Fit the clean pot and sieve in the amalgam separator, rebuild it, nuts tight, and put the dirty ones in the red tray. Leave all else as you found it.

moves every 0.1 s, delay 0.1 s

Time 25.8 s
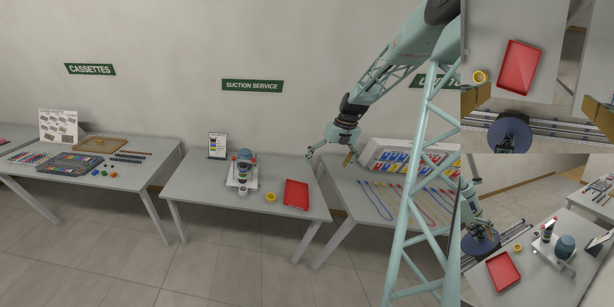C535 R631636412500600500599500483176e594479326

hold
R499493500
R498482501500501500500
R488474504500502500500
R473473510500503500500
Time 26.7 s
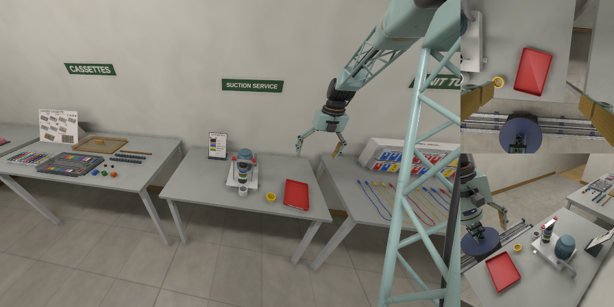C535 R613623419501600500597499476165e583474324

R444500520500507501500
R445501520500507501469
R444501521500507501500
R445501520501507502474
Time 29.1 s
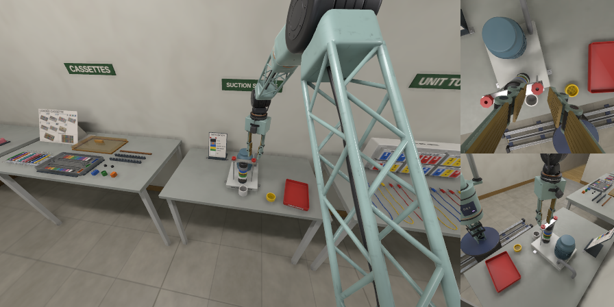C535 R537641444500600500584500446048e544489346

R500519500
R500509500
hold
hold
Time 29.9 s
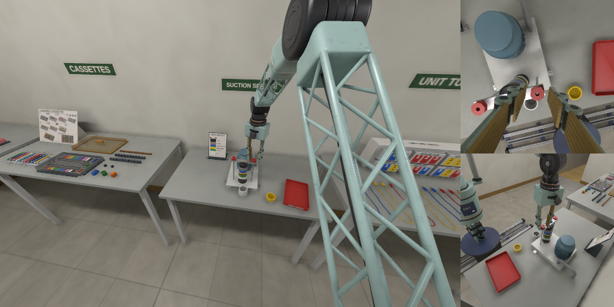C535 R537648444500600500584500446044e544493349

hold
hold
R500500500500497500500
R500500500500482500500
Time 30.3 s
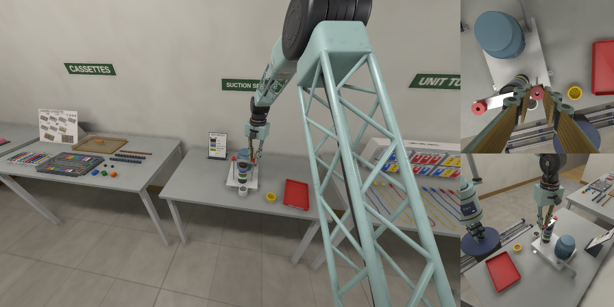C535 R537647444500600500585500447027e544493349

R500500500500467500500
R500500500500459500500
R500500500500458500500
R500500500500458500500
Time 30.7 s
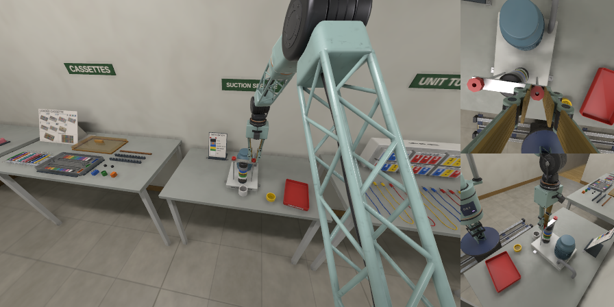C535 R537647444500600500599500484027e544493349

R500500500500458500500
R500500500500458500500
R500500500500459500500
R500500500500459500500
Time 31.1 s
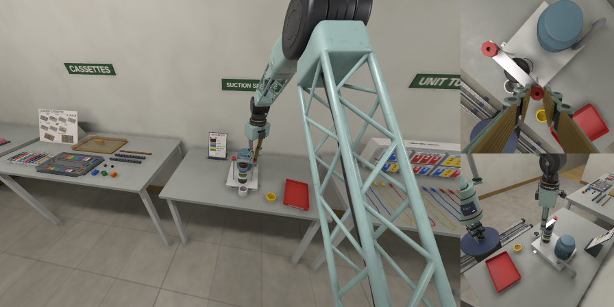C535 R537647444500600500586500551027e544493349

R500500500500458500500
R500500500500458500500
R500500500500458500500
R500500500500458500500
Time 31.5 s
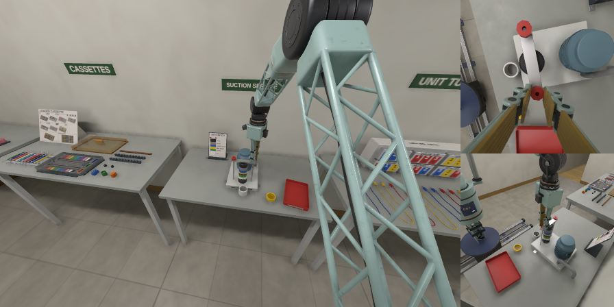C535 R537647444500600500541500591027e544493349

R500500500500458500500
R500500500500458500500
R500500500500458500500
R500500500500458500500
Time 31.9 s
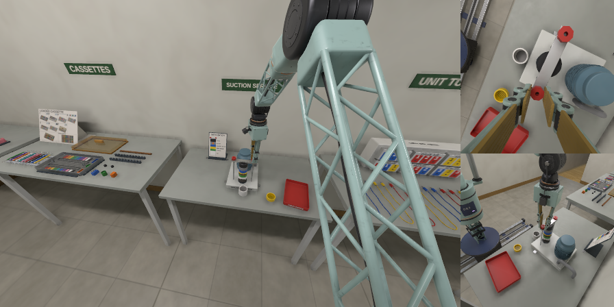C535 R537647444500600500480500598027e544492349

R500500500500458500500
R500500500500459500500
R500500500500459500500
R500500500500458500500
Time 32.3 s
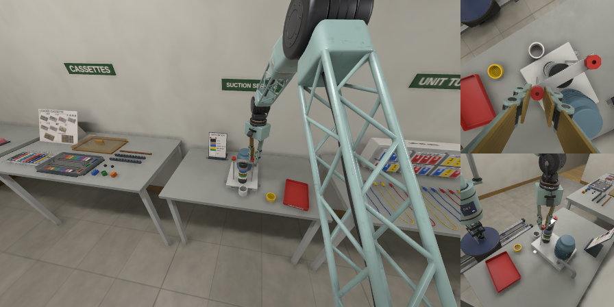C535 R537647444500600500427500569027e544492349

R500500500500458500500
R500500500500464500500
R500500500500476500500
R500500500500487500511
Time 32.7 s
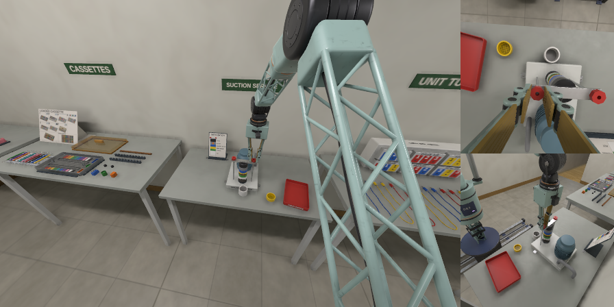C535 R537647444500600500403500524027e544492349

R500500500500495500500
hold
hold
hold
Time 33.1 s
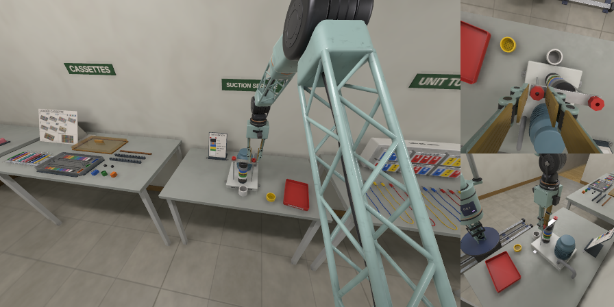C535 R537647444500600500401500512038e544492349

hold
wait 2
R500500500500517500500
R500500500500534500500
R500500500500541500500
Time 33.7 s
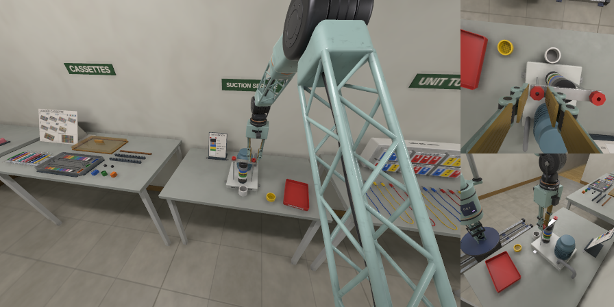C535 R537647444500600500404500528038e544492349

R500500500500542500500
R500500500500542500500
R500500500500541500500
R500500500500541500500
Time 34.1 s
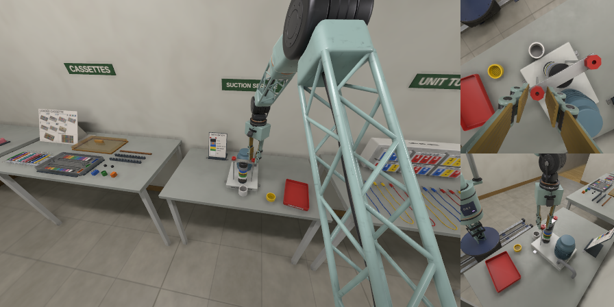C535 R537647444500600500438500579038e544492349

R500500500500542500500
R500500500500542500500
R500500500500541500500
R500500500500541500500
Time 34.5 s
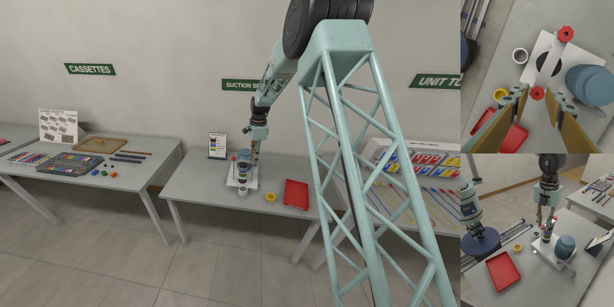C535 R537647444500600500495500600038e544492349

R500500500500542500500
R500500500500542500500
R500500500500541500500
R500500500500541500500
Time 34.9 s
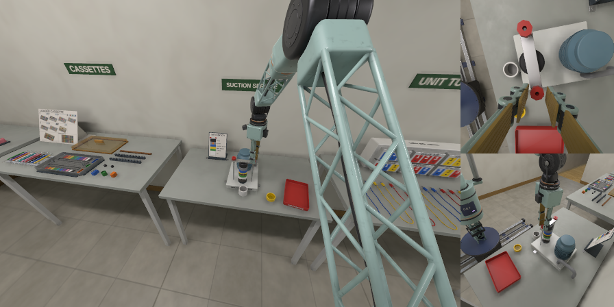C535 R537647444500600500554499584038e544492349

R500500500500542500500
R500500500500542501500
R500500500500541501500
R500500500500541500500
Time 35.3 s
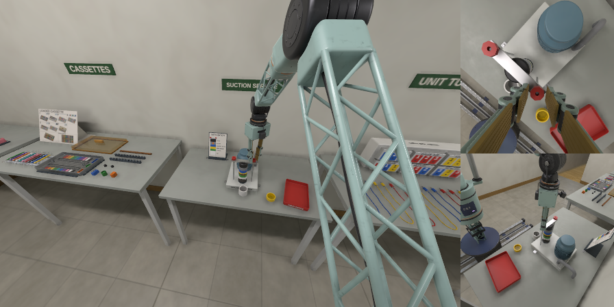C535 R537647444500600500593500538038e544492349

R499500500500541500500
R500500500500542500500
R500500500500542500500
R500500500500541500500
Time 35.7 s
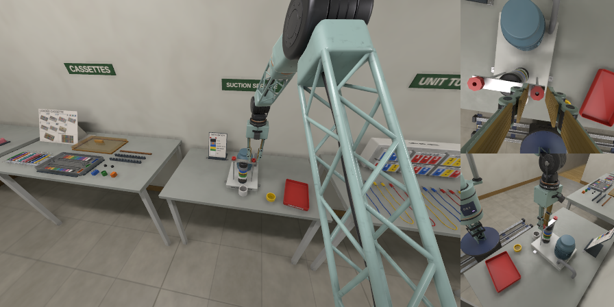C535 R537647444500600500597500478038e544492349

R500501500500541500500
R500500500500541500500
R500500500500542500500
R500500500500542500500
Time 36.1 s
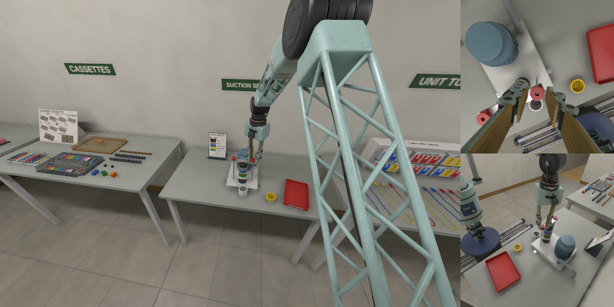C535 R537647444500600500567500426038e544493349

R500500500500541501500
R500500500500541501500
R500500500500541500500
R500500500500542500500
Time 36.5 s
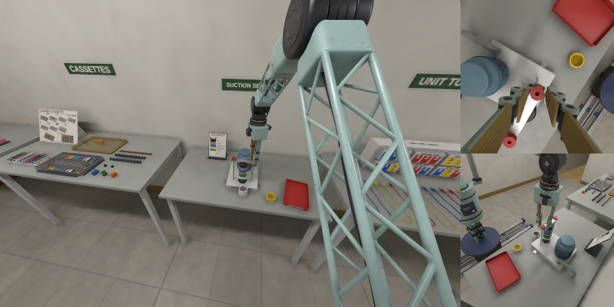C535 R537647444500600500512500401038e544493349

R500500500500542500500
R500500500500541500500
R500500500500541500500
R500500500500540500500
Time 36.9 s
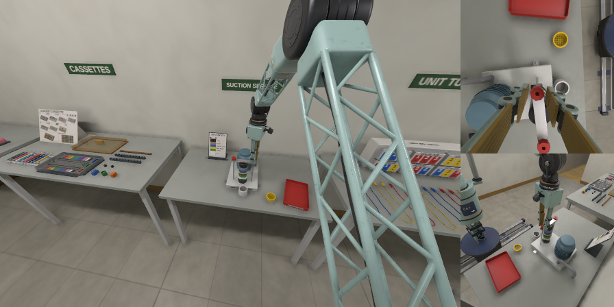C535 R537647444500600500453500412038e544493349

R500499500500531500500
R500500500500520500500
R500501500500510500500
hold
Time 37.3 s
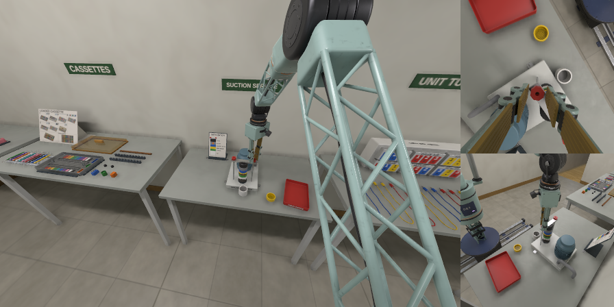C535 R537647444500600500423500436038e544493349

hold
R500500500500499500478
hold
hold
hold
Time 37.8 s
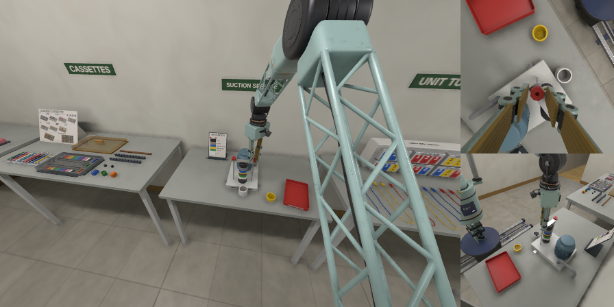C535 R537647444500600500421500438034e544493349

hold
hold
R500500500500498500500
R500500500500485500500
